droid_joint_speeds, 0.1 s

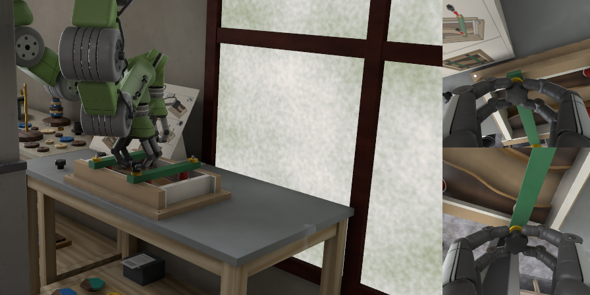R joints -40 -30 57 78 131 133 -118, 335 12 884, 0 0 -100, 33 -95 0, 17, tips 18 -17 129, 18 16 129, -18 16 129, -18 -16 129. L joints 0 7 35 62 133 130 -153, 547 194 889, 0 0 -100, -29 -96 0, 15, tips 18 16 129, 18 -14 129, -18 -14 129, -18 15 130. Torso joints 785. Base. Camera -623 -1185 1333, 71 66 -24, 69 -73 4

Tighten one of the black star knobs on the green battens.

[-0.03, 0.15, -0.37, 0.34, -0.11, 0.09, 2.13, 0.99, -0.001, 0.014, -0.004, 0.000, -0.010, -0.010, 0.000, -0.010, -0.010, 0.000, 0.010, -0.010, 0.00, 0.00, 0.00, 0.00, 0.00, 0.00, 0.00, 1.00, 0.000, 0.000, 0.000, 0.000, 0.000, 0.000, 0.000, 0.000, 0.000, 0.000, 0.000, 0.000, 0.000, 0.000, 0.000, 0.00]
